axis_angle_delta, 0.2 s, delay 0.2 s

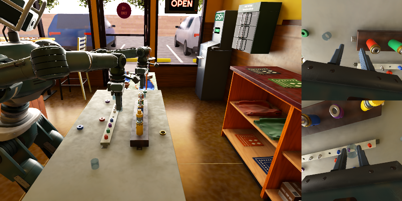R 471 -72 140, 0 -1 -100, 0 -100 1, 27. L 574 275 121, 0 0 -100, -20 -98 0, 42. Base. Camera 591 -853 506, 3 92 -40, 100 -3 2

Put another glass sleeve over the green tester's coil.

right position: 6.3 6.8 2.5; rotation: 0.67 -0.73 -0.12 0.4; gripper: 2.1
left position: 0.4 7.0 -3.5; rotation: 0.05 -0.03 1.00 5.6
